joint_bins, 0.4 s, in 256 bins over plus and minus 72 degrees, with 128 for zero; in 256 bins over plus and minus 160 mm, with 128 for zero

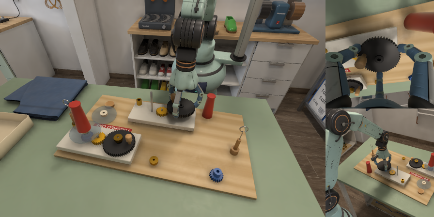R joints 0 14 110 0 45 -54, 426 4 911, 1 0 -100, 59 81 1, 92, tips 0 -54 147, 45 26 147, -48 27 147. Torso joints 212. Base. Camera 924 84 1318, -73 -22 -65, -30 95 1

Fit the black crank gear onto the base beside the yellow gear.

128 129 129 128 126 127 138 128 128 128 128 128 128 128 128 128 128 128 128 128
